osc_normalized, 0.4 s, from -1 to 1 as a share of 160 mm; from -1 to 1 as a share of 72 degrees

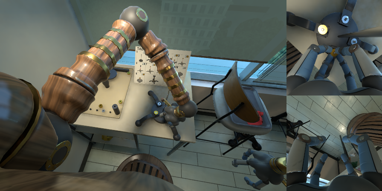R 303 -500 933, 0 0 -100, 0 100 0, 80, tips 0 -50 179, 50 0 179, 0 50 179, -50 0 179. L 469 -39 931, 22 20 -95, 92 27 27, 18, tips 0 17 175, 22 -1 178, -1 -20 177, -22 2 177. Base. Camera 100 17 1701, 52 17 -84, 31 -95 0

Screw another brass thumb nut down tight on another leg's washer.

[0.002, 0.001, 0.000, 0.000, 0.000, 0.000, 0.19, 0.000, 0.000, 0.000, 0.000, 0.000, 0.000, 0.000, 0.000, 0.000, 0.000, 0.000, 0.000, -0.002, 0.000, 0.019, -0.021, -0.020, 0.088, 0.62, 0.000, 0.011, 0.004, 0.019, -0.002, 0.005, -0.001, -0.023, -0.001, -0.015, 0.004, 0.002, 0.000, 0.000, 0.000]
